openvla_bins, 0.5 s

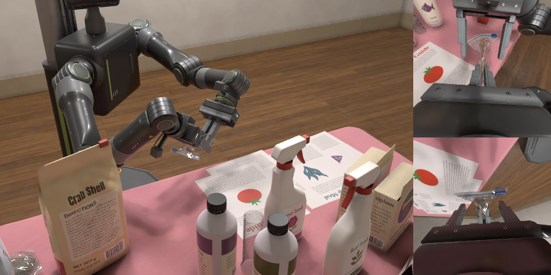R -31 19 1298, 38 37 85, -81 -30 50, 77. L -7 8 1333, -47 85 -25, -81 -30 50, 9. Camera 1562, -1 -85 -52

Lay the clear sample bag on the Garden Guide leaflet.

122 127 117 128 128 128 178 128 128 128 128 128 128 19
